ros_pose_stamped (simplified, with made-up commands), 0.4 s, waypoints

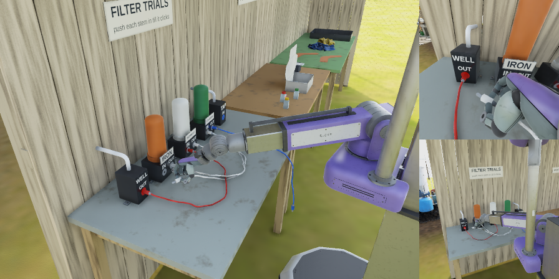R 610 502 64, 3 51 -86, 100 -7 0, 0, tips 18 36 103, 19 60 104, 7 32 69, -8 28 63, -17 31 55. Base. Camera -135 1237 837, 55 -68 -48, -78 -62 -1
pose: {position: {x: 0.6100, y: 0.5017, z: 0.0644}, orientation: {x: -0.704, y: -0.659, z: -0.192, w: 0.182}}
gripper: {position: 0.0000}
thumb: {thumb_x: 0.0181, thumb_y: 0.0361, thumb_z: 0.1029}
index: {index_x: 0.0186, index_y: 0.0603, index_z: 0.1042}
middle: {middle_x: 0.0073, middle_y: 0.0324, middle_z: 0.0694}
ring: {ring_x: -0.0081, ring_y: 0.0282, ring_z: 0.0632}
little: {little_x: -0.0169, little_y: 0.0306, little_z: 0.0551}
base: {forward: 0.0000, left: 0.0000, turn_left: 0.000}

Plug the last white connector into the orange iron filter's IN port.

pose: {position: {x: 0.6436, y: 0.4812, z: 0.0643}, orientation: {x: -0.838, y: -0.478, z: -0.229, w: 0.130}}
gripper: {position: 0.0004}
thumb: {thumb_x: 0.0221, thumb_y: 0.0632, thumb_z: 0.0828}
index: {index_x: 0.0257, index_y: 0.0335, index_z: 0.0784}
middle: {middle_x: 0.0073, middle_y: 0.0328, middle_z: 0.0689}
ring: {ring_x: -0.0078, ring_y: 0.0284, ring_z: 0.0622}
little: {little_x: -0.0164, little_y: 0.0306, little_z: 0.0564}
